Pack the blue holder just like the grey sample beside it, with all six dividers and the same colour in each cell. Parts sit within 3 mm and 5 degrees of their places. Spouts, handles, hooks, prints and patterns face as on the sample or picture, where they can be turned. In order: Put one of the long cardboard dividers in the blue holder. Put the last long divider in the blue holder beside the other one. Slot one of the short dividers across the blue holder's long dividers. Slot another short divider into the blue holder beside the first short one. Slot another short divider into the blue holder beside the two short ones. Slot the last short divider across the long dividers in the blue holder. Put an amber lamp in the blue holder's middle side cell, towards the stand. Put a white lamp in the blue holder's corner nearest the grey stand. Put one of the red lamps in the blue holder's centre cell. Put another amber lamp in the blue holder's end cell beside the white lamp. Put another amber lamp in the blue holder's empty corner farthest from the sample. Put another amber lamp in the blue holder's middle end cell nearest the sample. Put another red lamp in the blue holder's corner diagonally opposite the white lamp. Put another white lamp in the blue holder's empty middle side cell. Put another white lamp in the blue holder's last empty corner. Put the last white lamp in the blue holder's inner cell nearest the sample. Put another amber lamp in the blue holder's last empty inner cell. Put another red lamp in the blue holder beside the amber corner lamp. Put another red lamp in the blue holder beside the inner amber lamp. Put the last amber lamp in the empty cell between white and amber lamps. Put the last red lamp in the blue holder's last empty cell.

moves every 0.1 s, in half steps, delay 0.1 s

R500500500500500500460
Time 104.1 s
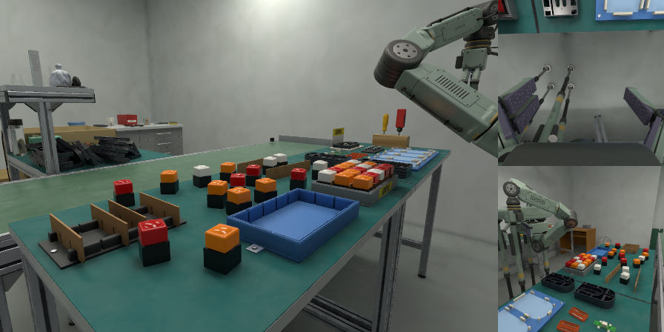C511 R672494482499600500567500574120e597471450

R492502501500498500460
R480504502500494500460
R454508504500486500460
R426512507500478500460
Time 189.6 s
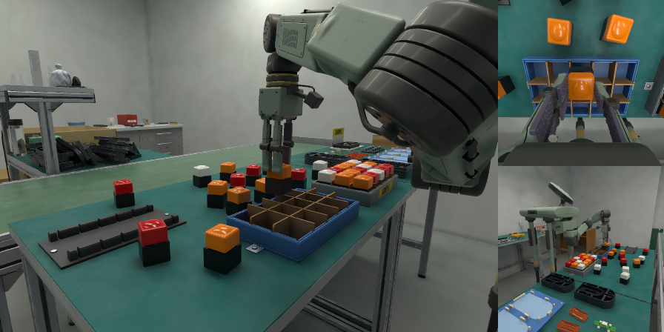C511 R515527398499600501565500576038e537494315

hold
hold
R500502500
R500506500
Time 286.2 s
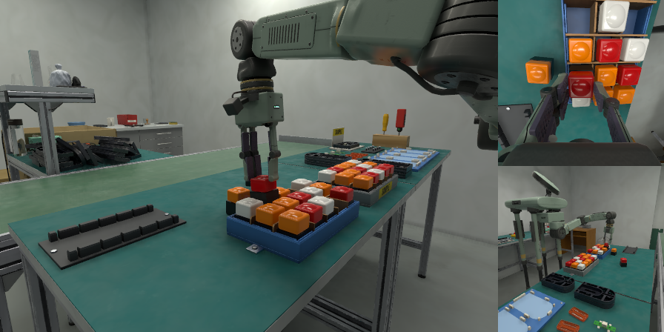C511 R506531390508599492576489436038e553483322

R502528498
R500520498
R500514498
R500508500500500500514
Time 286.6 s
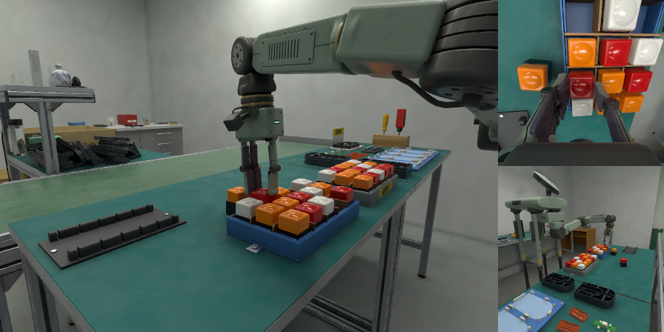C511 R506537390508599492576489436038e553485322

hold
hold
hold
hold
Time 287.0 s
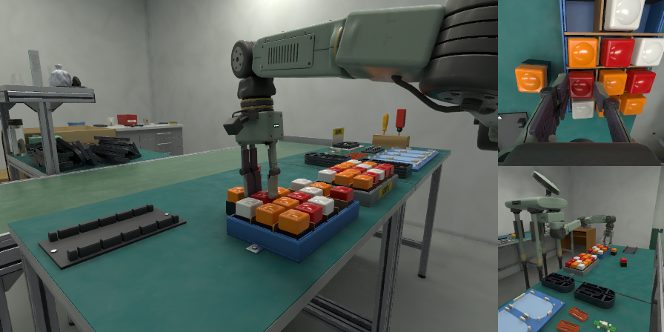C511 R506538390508599492576489436038e553486321

hold
hold
hold
hold
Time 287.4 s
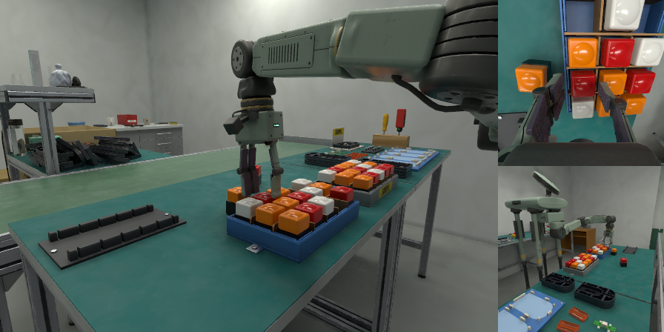C511 R506538390508599492576489436052e553486321

hold
R500486500
R497472505
R478464524505506503500
R458466546510512508500e477486533
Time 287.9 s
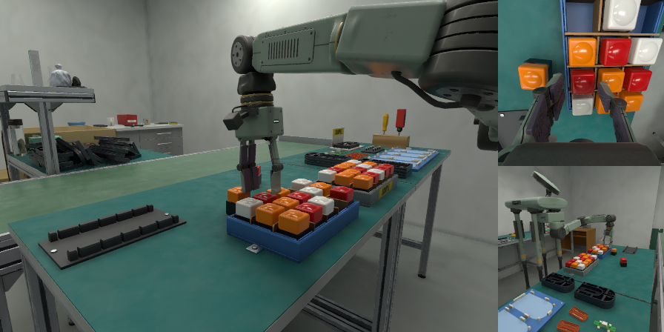C511 R506535390508599492576489436052e553485322

R444488563510514510500
R444512563510514510500
R463530541507510507500
R483532517
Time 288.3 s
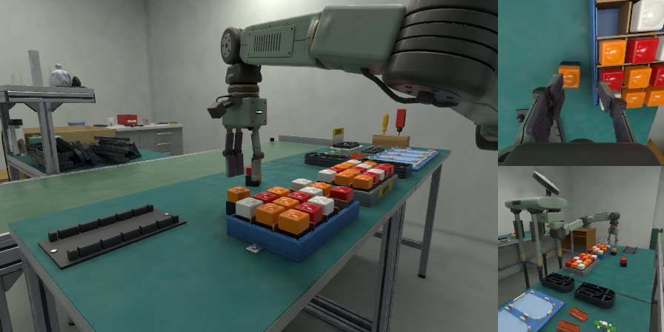C511 R496532402501600498570498428052e547485330

R497518505
hold
R500502498
hold
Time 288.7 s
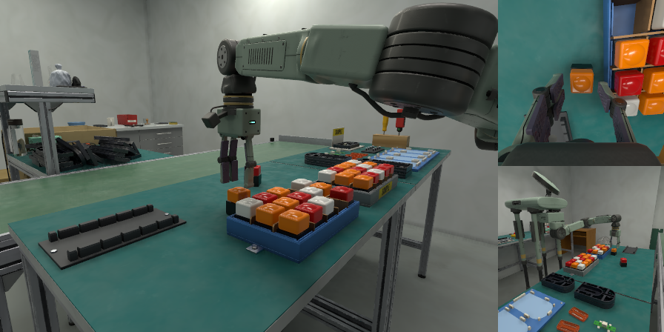C511 R494536404500600500568500427052e545488331

hold
hold
R502508500
R502516500500498500500
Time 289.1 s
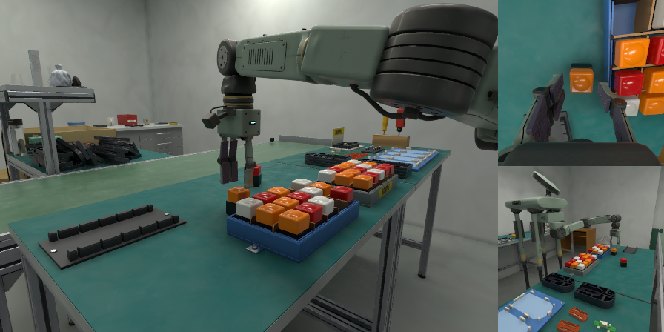C511 R494537404500600500569500427052e546488331

R500518498e503500495
R500514498e503500495
R500508500
hold
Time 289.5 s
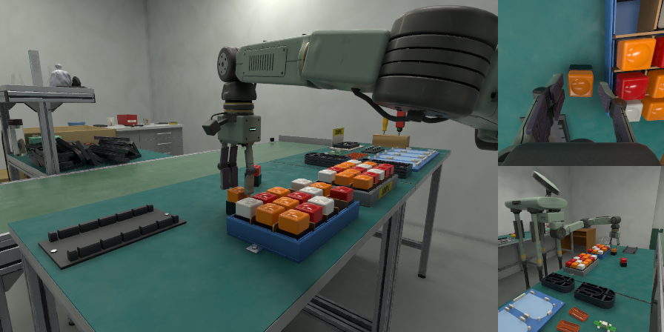C511 R494540404500600500569500428052e546489330

hold
R500500500500500500460
R500500500500500500460
R500500500500500500460
R500500500500500500460
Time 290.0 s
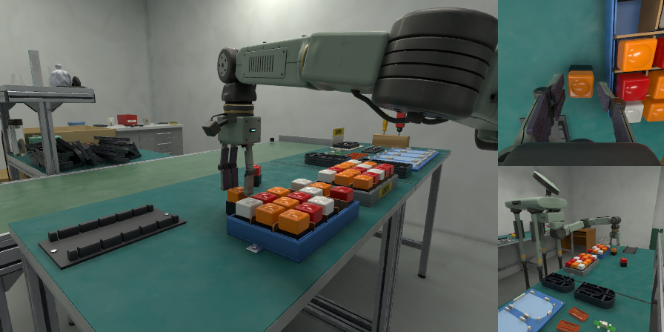C511 R494540404500600500569500428048e546489330

R500500500500500500460
hold
hold
hold
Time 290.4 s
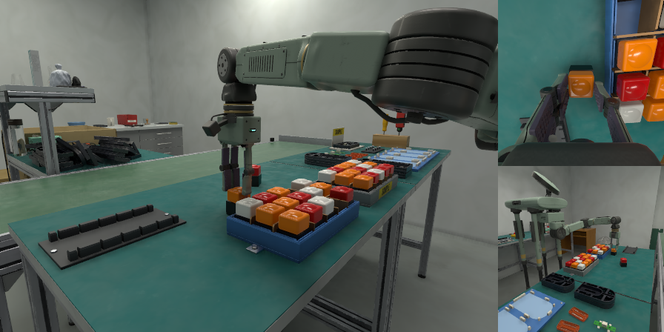C511 R494540404500600500569500428038e546489330

hold
hold
R500486500
R502470500
R504442501
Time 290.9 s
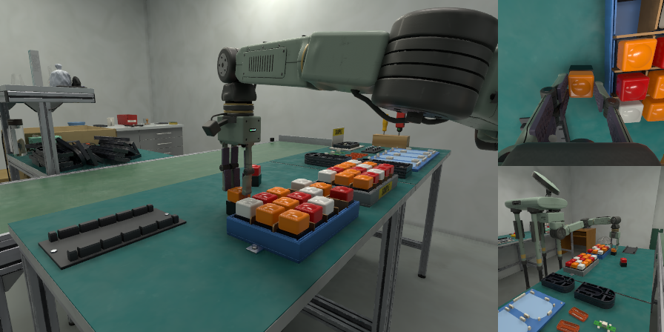C511 R494540404500600500569500428038e546489330

R509420503e507456507
R521404506500498498500e508448511
R538404507497496496500e510450510
R561424511495494495500e512454508
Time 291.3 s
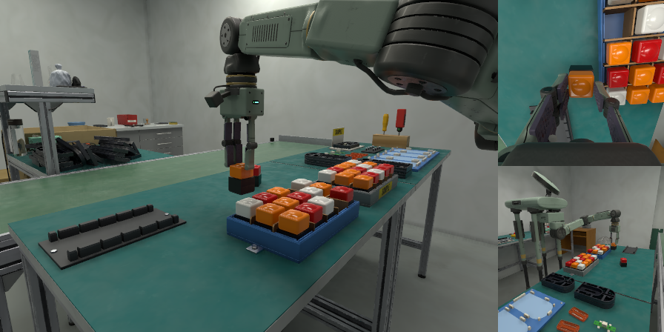C511 R496524404500600500570500428038e547481332

R582450516492492491500e515460503
R597482519492490491500e514472498
R597512519492488491500e509486496
R568546514495492493500e501506494
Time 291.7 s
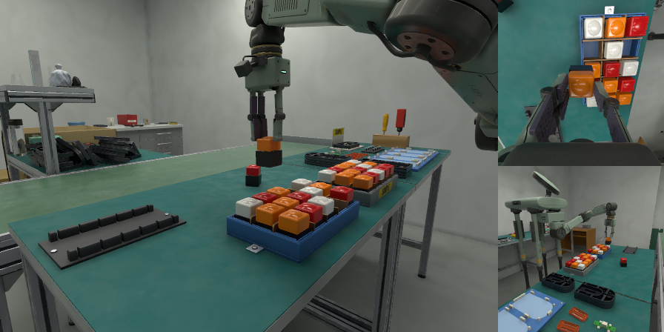C511 R512512407504600495573494432038e550472332

R536572508497496494500e494526491
R511566502e492530491
R502542500e497518494
R500518500e499508496
